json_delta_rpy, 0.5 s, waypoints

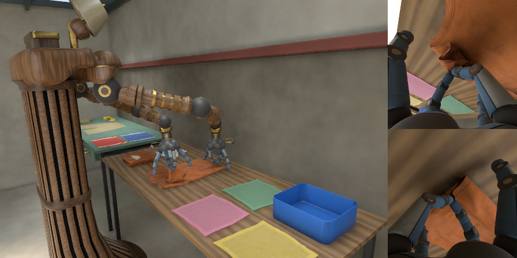R 788 -230 39, 0 0 -100, -100 1 0, 0, tips 0 -11 176, 116 0 177, 2 4 171, -125 0 174. L 427 -231 97, -6 -29 -96, 18 94 -29, 0, tips 0 10 176, 115 0 177, 0 -9 175, -116 0 177. Base. Camera -379 -1419 649, 62 75 -22, 77 -64 -4

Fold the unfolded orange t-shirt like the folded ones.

{"right": {"position": {"x": -1.1, "y": -22.6, "z": 30.2}, "rotation": {"roll": 0.1, "pitch": 0.1, "yaw": -0.1}, "thumb": {"thumb_x": 0.0, "thumb_y": 13.9, "thumb_z": -9.5}, "index": {"index_x": -0.4, "index_y": 0.0, "index_z": 0.2}, "middle": {"middle_x": -1.5, "middle_y": -14.0, "middle_z": -9.8}, "ring": {"ring_x": -4.7, "ring_y": 0.0, "ring_z": -3.7}}, "left": {"position": {"x": 7.9, "y": -50.4, "z": 33.6}, "rotation": {"roll": 5.0, "pitch": -1.1, "yaw": 4.2}, "thumb": {"thumb_x": 0.0, "thumb_y": -13.4, "thumb_z": -8.7}, "index": {"index_x": 0.7, "index_y": 0.0, "index_z": -0.3}, "middle": {"middle_x": 0.0, "middle_y": 20.7, "middle_z": -14.2}, "ring": {"ring_x": 0.4, "ring_y": 0.0, "ring_z": 0.2}}}
